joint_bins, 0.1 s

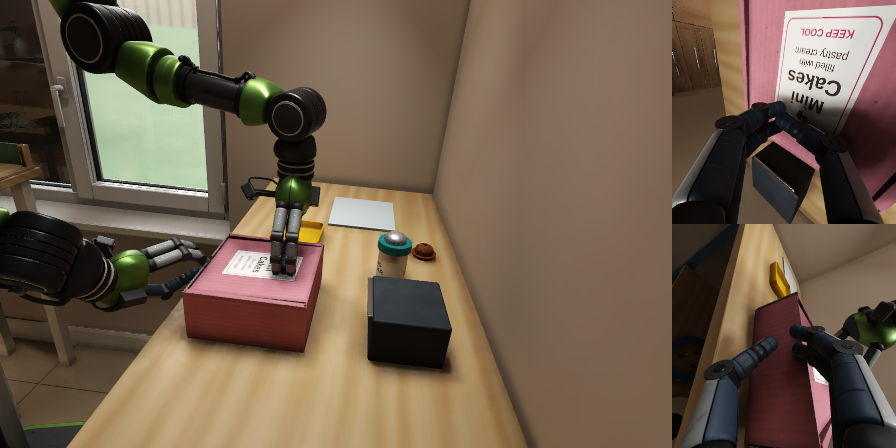R joints -9 -24 89 45 -46 -50, 393 -41 67, 72 66 -21, 36 -10 93, 14, tips 0 -15 145, 12 15 147, -12 16 147. L joints -26 25 59 -3 -84 -76, 539 -88 94, -13 -59 -80, 17 78 -60, 0, tips 0 0 143, 12 -7 147, -12 -7 146. Torso joints 835. Base. Camera 511 -622 418, 17 89 -42, 98 -15 8

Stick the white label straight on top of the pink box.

128 128 128 128 128 128 22 128 128 128 128 128 128 128 128 128 127 120 139 128 124 129 0 128 125 126 128 131 127 128 130 127 128 128 128 128
